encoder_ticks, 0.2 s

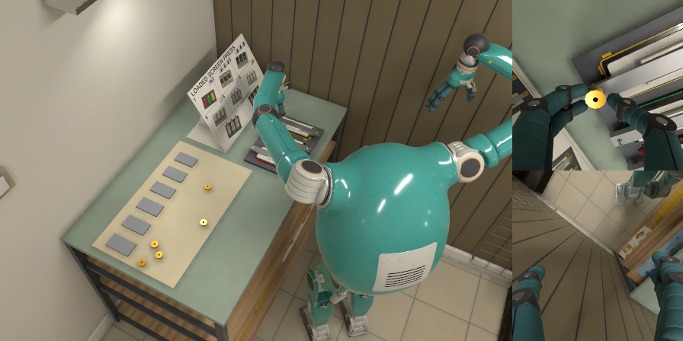R joints -20 109 66 122 -55 106 137, 267 -350 1153, 0 0 -100, 0 100 0, 126, tips 0 -75 146, 12 74 147, -12 74 147. L joints 88 29 -68 40 -98 84 -131, 632 161 861, 0 0 -100, -93 -36 0, 23, tips 0 20 145, 12 -20 147, -12 -19 147. Torso joints 471. Base. Camera -711 571 2262, 60 -15 -79, -23 -97 0
1824,3293,2793,3433,1420,3255,3609,126,0,-75,146,12,74,147,-12,74,147,3047,2379,1280,2504,931,3006,560,23,0,20,145,12,-20,147,-12,-19,147,471,0,0,2048

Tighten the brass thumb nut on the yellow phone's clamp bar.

1824,3292,2793,3433,1420,3256,3609,126,0,-75,146,12,74,147,-12,74,147,3047,2375,1284,2499,925,3007,880,24,0,21,145,12,-20,146,-12,-19,146,471,0,0,2048
